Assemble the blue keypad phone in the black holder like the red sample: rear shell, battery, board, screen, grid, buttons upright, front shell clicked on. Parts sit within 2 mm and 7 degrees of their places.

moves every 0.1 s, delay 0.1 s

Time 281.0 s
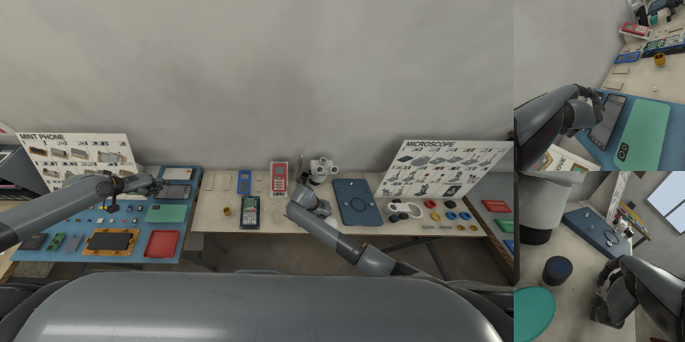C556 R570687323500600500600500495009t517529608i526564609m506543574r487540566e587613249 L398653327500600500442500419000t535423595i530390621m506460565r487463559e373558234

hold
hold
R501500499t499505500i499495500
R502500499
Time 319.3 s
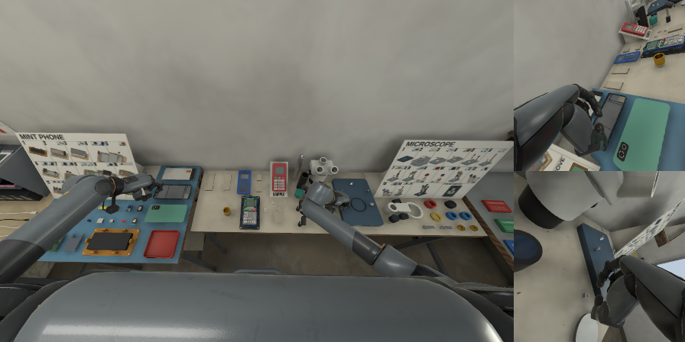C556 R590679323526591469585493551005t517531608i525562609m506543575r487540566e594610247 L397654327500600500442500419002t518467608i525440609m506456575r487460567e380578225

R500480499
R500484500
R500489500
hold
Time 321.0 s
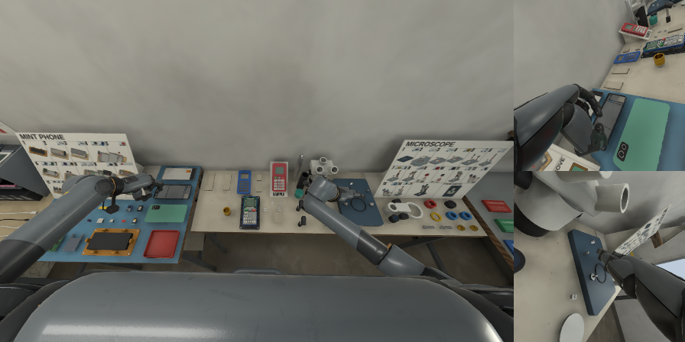C556 R590670323526591469586493551026t561601576i533638601m506647607r478642599e596609246 L397654327500600500442500419002t517467608i525440609m506456575r487460567e380578225

Rt485483515i498480515m500397475r509406503
Rt478482514i498478514m500419447r508405458
Rt482488508m500466449r504441440
Rt489495501
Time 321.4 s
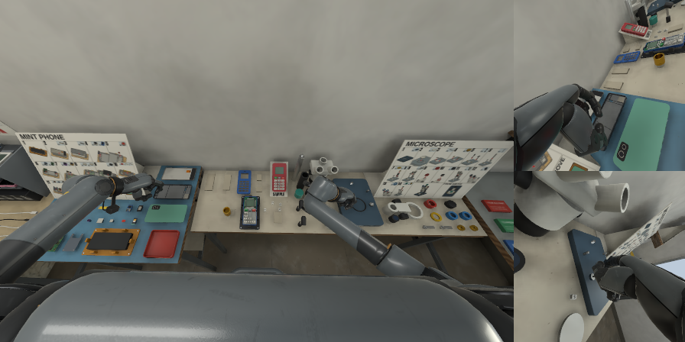C556 R590670322526591468586493551000t543583593i530616618m506541582r487541589e596609246 L397654327500600500442500419002t518467608i525440609m506456575r487460567e380578225

Rt497496502i500496502m500499493
Rt498497502m500501494r500501496
R499500499501500501500t499497501
R497500497502500503500
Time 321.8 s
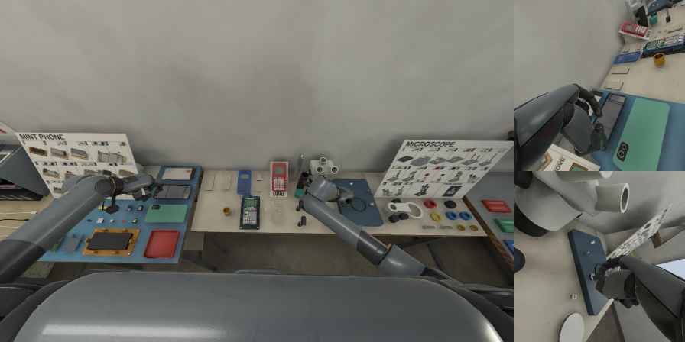C556 R590670322526591469586493551000t536578595i530610621m506540567r487537560e596609246 L397654327500600500442500419002t517467608i525440609m506456575r487460567e380578225

R495501494504501505500
R492502491506501508500
R490503488508501510500e506497479
R489504487508502511500
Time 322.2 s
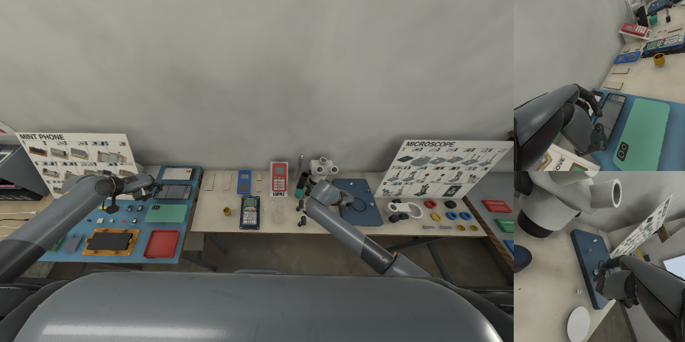C556 R587671320517595475586498550000t536577594i529610621m506540565r487538559e597608241 L398654327500600500442500419002t517467608i525440609m506456575r487460567e380578225

R489505486509502511500
R488504487509502512500
R489503488508501511500
R491503489507501509500
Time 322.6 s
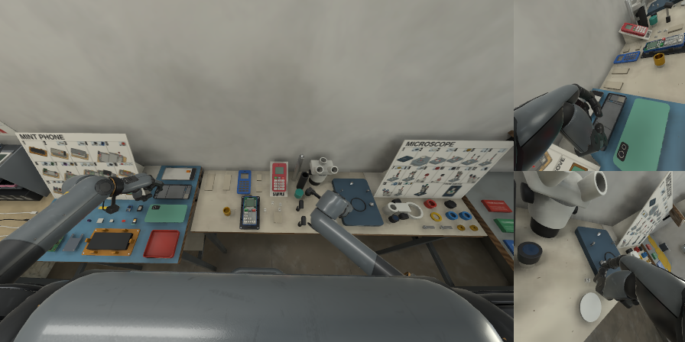C556 R581673315499599488587506548000t536577594i529610621m506540565r487538559e599607229 L397654327500600500442500419002t517467608i525440609m506456575r487460567e380578225

R493505492505501507500
R496508496503501504500
R498507498
hold
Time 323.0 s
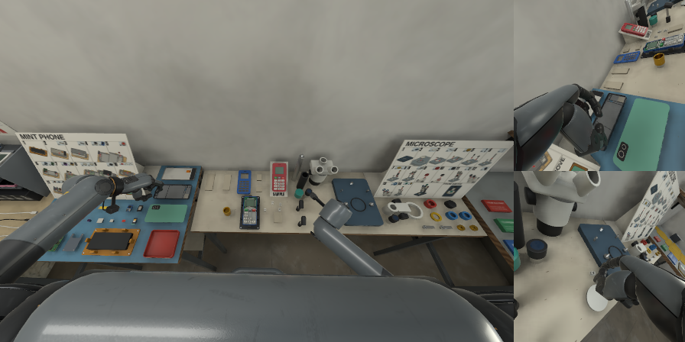C556 R578676312491599495587510548000t536577594i529610621m506540565r487538559e599606222 L397654327500600500442500419002t518467608i525440609m506456575r487460567e380578225

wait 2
R500501501
R500503502
R499505503
R499505503
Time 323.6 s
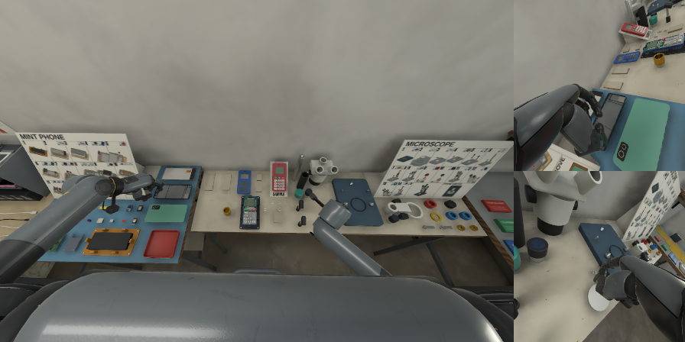C556 R578677312491599495587510548000t536577594i529610621m506540565r487538559e599606223 L397654327500600500442500419002t518467608i525440609m506456575r487460567e380578225

R499504503
R499505501
R500506500
R500505500
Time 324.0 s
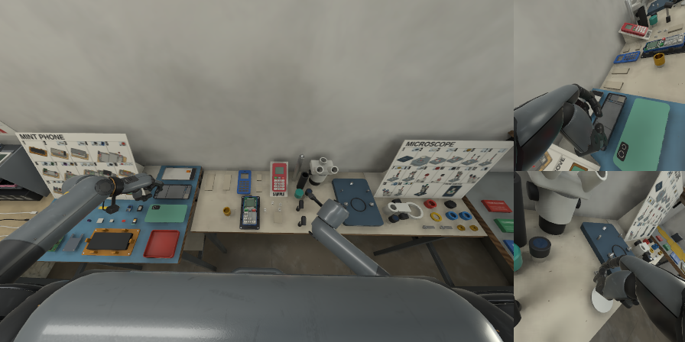C556 R578679313491599495587510548000t536577594i529610621m506540565r487538559e598607224 L397654327500600500442500419002t518467608i525440609m506456575r487460567e380578225

R500505500
R501506500e502499502
R501506500
R500499500
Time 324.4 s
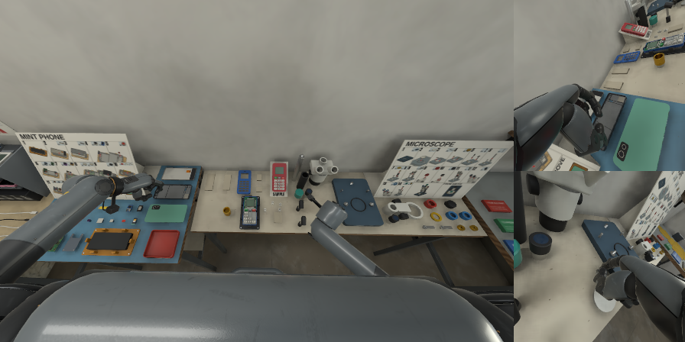C556 R578682313491599495587510548000t536577594i530610621m506540565r487538559e598607224 L398654327500600500442500419002t518467608i525440609m506456575r487460567e380578225

hold
hold
hold
hold
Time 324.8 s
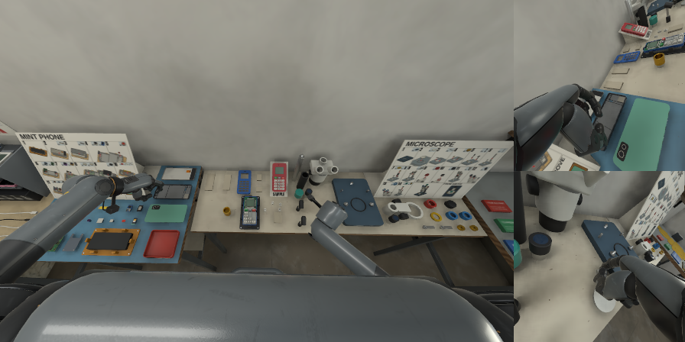C556 R578681313491599495587510548000t536577594i530610621m506540565r487538559e598607224 L397654327500600500442500419002t518467608i525440609m506456575r487460567e380578225

hold
hold
R500499500
R499500500
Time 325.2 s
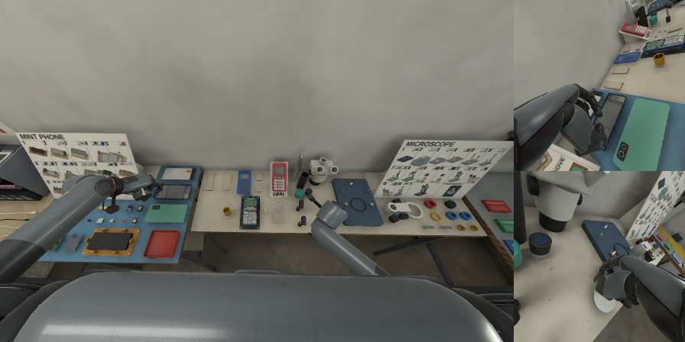C556 R578681313491599495587510548000t536577594i530610621m506540565r487538559e598607224 L398654327500600500442500419002t518467608i525440609m506456575r487460567e380578225

R499501499
hold
hold
R499500500500499500500
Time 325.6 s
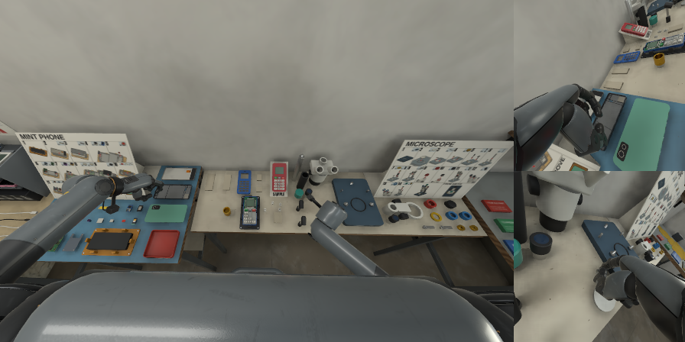C556 R577681313491599495587510548000t536577594i530610621m506540565r487538559e598607224 L398654327500600500442500419002t518467608i525440609m506456575r487460567e380578225

hold
hold
R500500501
R495501505
R490501509
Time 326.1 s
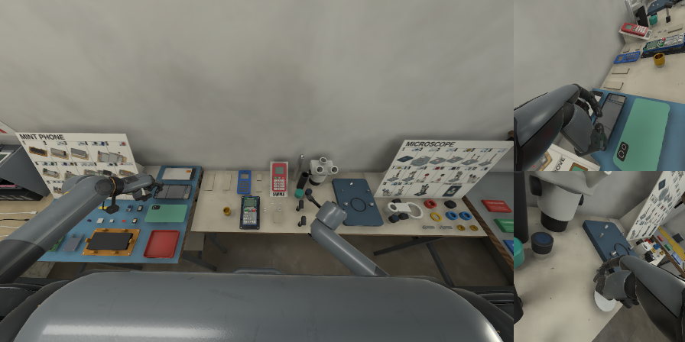C556 R577681313491599495587510549000t536577594i530610621m506540565r487538559e598607224 L397654327500600500442500419002t518467608i525440609m506456575r487460567e380578225

R491501507
R496501503
hold
hold
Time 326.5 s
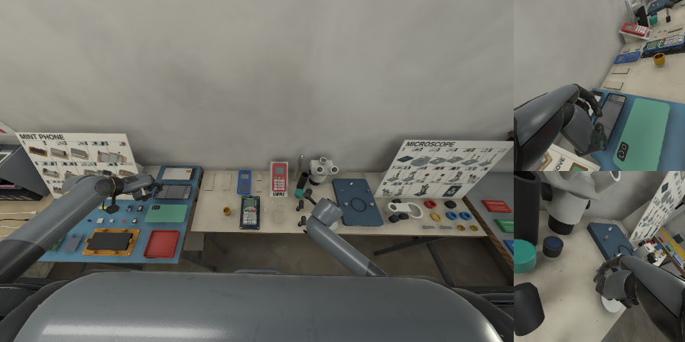C556 R574681316492600495587510549000t536577594i530610621m506540565r487538559e596609227 L398654327500600500442500419002t518467608i525440609m506456575r487460567e380578225

R501491500
R501484500
R500488500
hold
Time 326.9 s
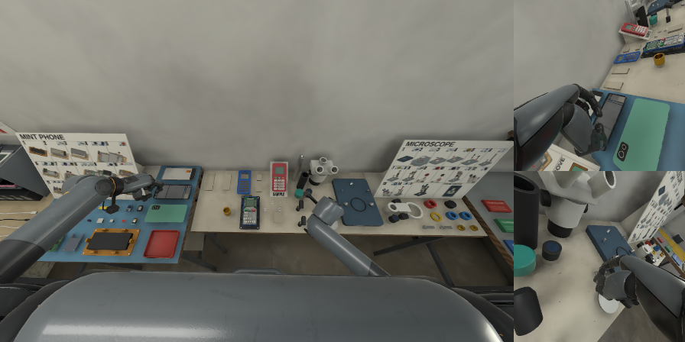C556 R574678316491599495587510549000t536577594i530610621m506540565r487538559e596608226 L397654327500600500442500419002t518467608i525440609m506456575r487460567e380578225

R500500500
hold
hold
R500496500
R500493500
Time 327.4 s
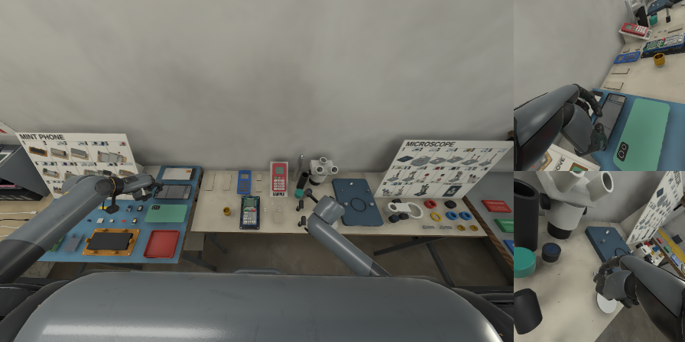C556 R574677316491599495587510549000t536577594i530610621m506540565r487538559e596608226 L397654327500600500442500419002t518467608i525440609m506456575r487460567e380578225

R500493500
R500495500
R500497500
hold
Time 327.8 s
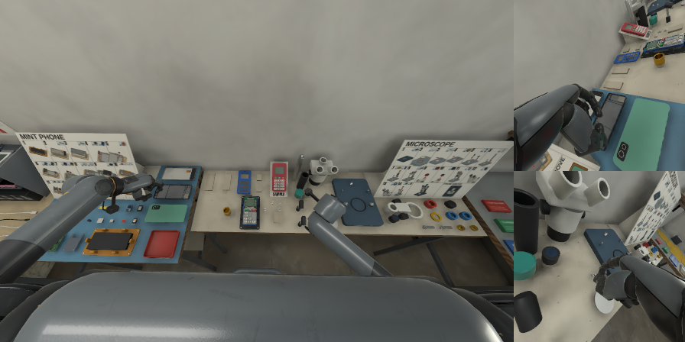C556 R574674316491599495587510549000t536577594i530610621m506540565r487538559e597608226 L397654327500600500442500419002t518467608i525440609m506456575r487460567e380578225

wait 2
Rt499494508m500500501
Rt497472524i500498502m500501503r500500501
Rt491436531i500496502m500502507r500501504
Rt486425522i499495503m500501507r500502506
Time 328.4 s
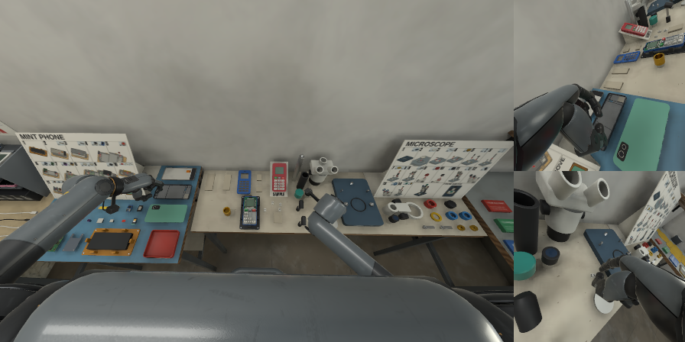C556 R574674316491599495587510549000t535571603i530610621m506541566r487538560e597608226 L397654327500600500442500419002t517467608i525440609m506456575r487460567e380578225

Rt485439507m500501506r500502506
Rt489462496i500499501m500502504
Rr500501502
Rt497491497
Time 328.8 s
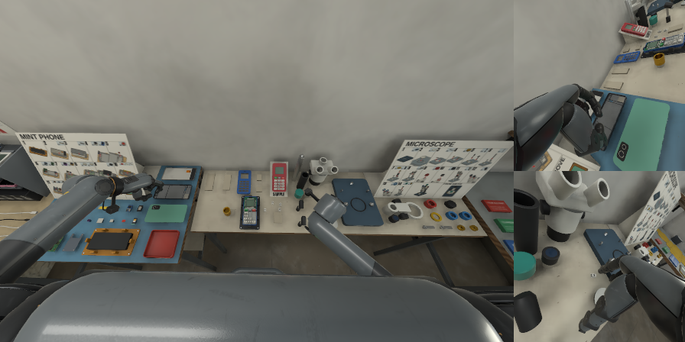C556 R574674316491599495587510549065t519493624i529606624m506543574r487540566e597608226 L397654327500600500442500419002t518467608i525440609m506456575r487460567e380578225

hold
R502500501t499509501i499495501
R504502504499498498500t500515501i499490501
R508504507498496496500t500517497i499489501
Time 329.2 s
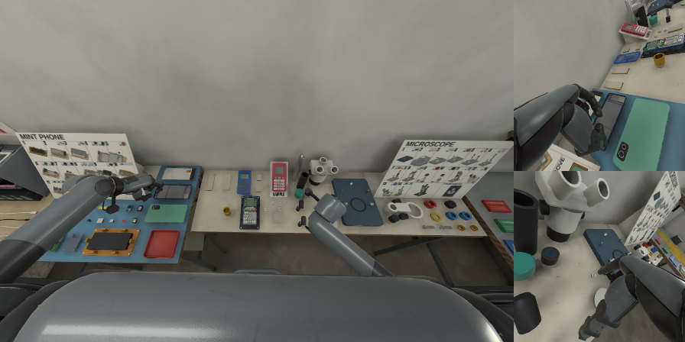C556 R575674316492600495587510549064t517492623i529601625m506544575r487540567e597608226 L398654327500600500442500419002t518467608i525440609m506456575r487460567e380578225

R511505511497495494500t500514491i499491499
R514506513497494492500t500514485i499492494
R516507515497492490500t500512487i499490489
R516508514497492490500t500511492i499488484
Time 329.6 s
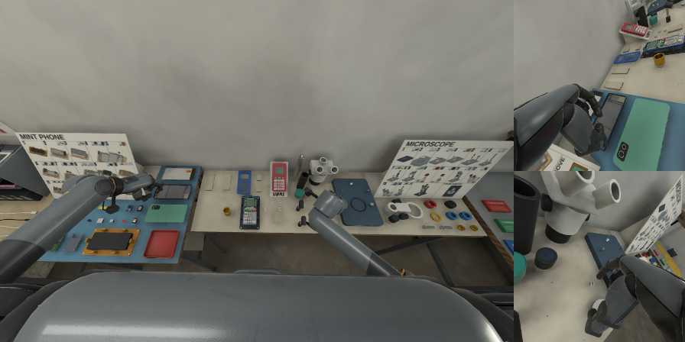C556 R580677321503599490583503556037t517512612i527587623m506544575r487540567e598608231 L397654327500600500442500419002t517467608i525440609m506456575r487460567e380578225

R514507512497493492500t500510497i499490488e505497517
R511507509498495494500t500512500i499490494
R507509506499497497500t500510500i499490499
R502508502t500507500i499488500
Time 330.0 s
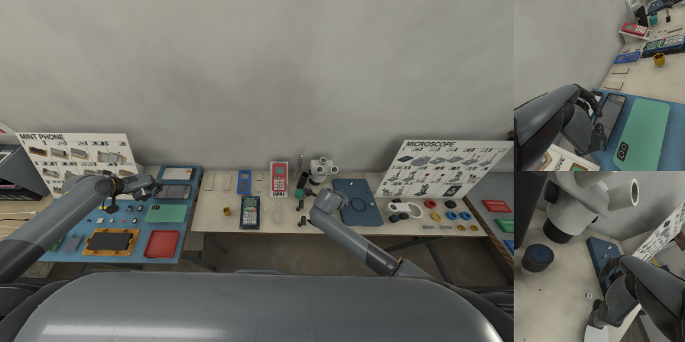C556 R586680326515598487577497563017t517525608i526573609m506544575r487540567e599607238 L397654327500600500442500419002t518467608i525440609m506456575r487460567e380578225

R500504500500500499500t500496499i500499499
Rt501502498i500494497m500500498r500500498
Rt500495500i500496500m500500501r500500499
Rt500501501i500496501m500500501r500500501
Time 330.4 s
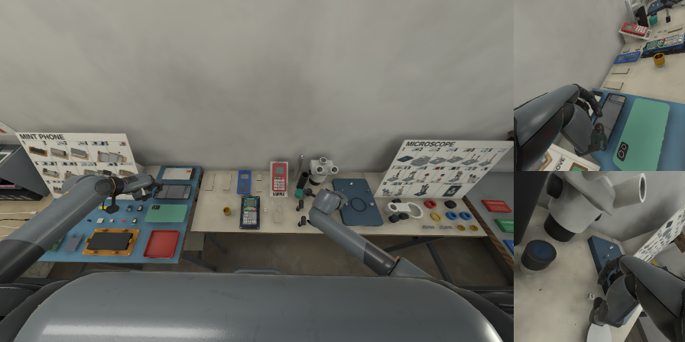C556 R587682326516598486577496564011t518528607i526566607m506544574r487540566e599607239 L398654327500600500442500419002t518467608i525440609m506456575r487460567e380578225

Rt500501501i500498501r500500501
Ri500499500
hold
Rt500508497i499491496m500500498r500500498
Rt500501500i500500501m500500499r500500501
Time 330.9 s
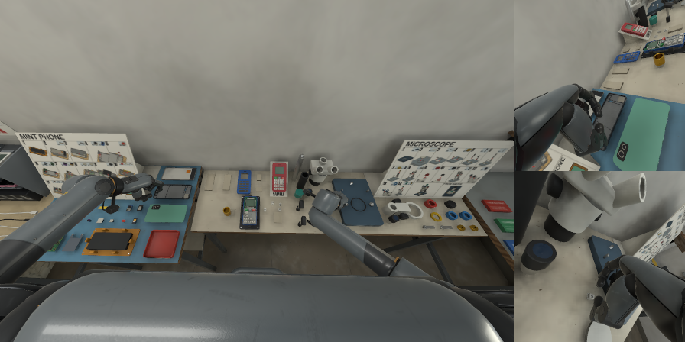C556 R586682326516598486577496563007t518529607i525562608m506544575r487540567e599607239 L397654327500600500442500419002t518467608i525440609m506456575r487460567e380578225

Rt500505498i499495498m500500499r500500499
Rt499498501i500505502m500500501r500500501
hold
R500502500500501500500
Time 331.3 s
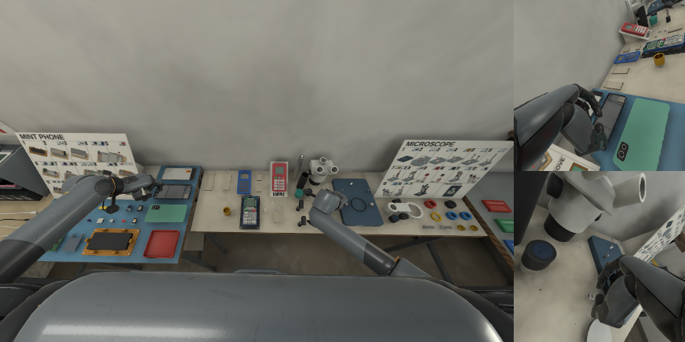C556 R586682326516598486577496563003t517533606i525559608m506544574r487540566e599607239 L397654327500600500442500419002t518467608i525440609m506456575r487460567e380578225

R499504499500503500500t500498501
R499505499
R500505499
R500505500
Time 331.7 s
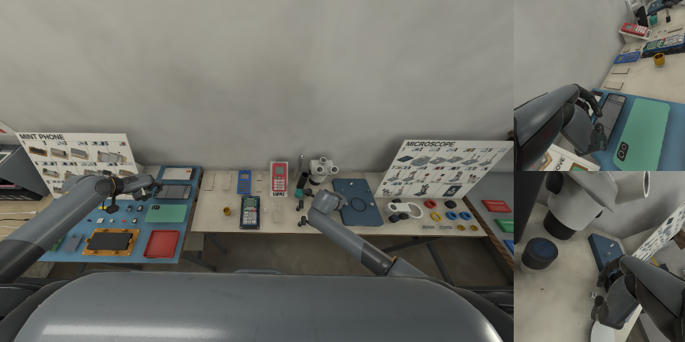C556 R586683326515598486579496561006t517530608i525562609m506544575r487540567e598608240 L398654327500600500442500419002t518467608i525440609m506456575r487460567e380578225

R500506500
R500506500
R500505500
R500505500
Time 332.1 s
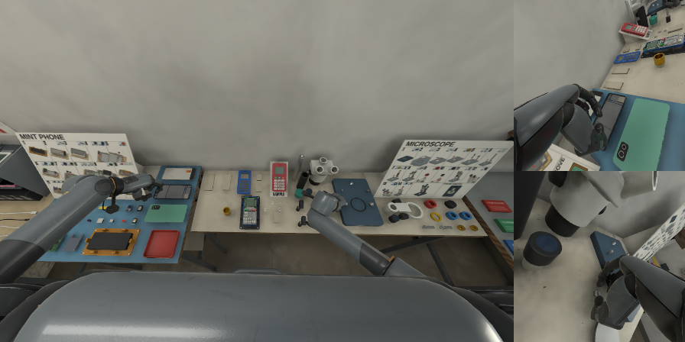C556 R586686326515598486579496561007t517530608i525562609m506544575r487540567e597609240 L397654327500600500442500419002t518467608i525440609m506456575r487460567e380578225

R500506500
R500506500
R500500500
hold
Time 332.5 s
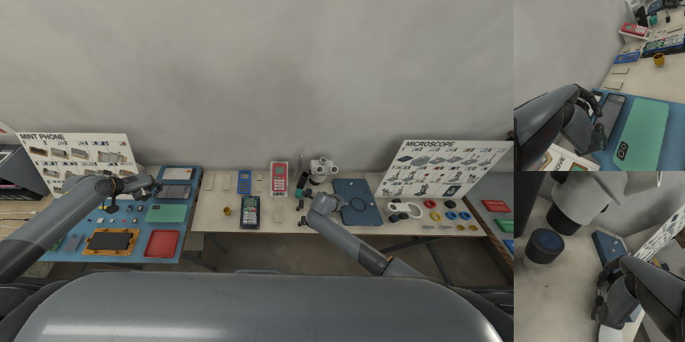C556 R586687326516598486579496561007t517530607i525562608m506544575r487540567e596609241 L398654327500600500442500419002t518467608i525440609m506456575r487460567e380578225

Ri500500501
hold
hold
hold
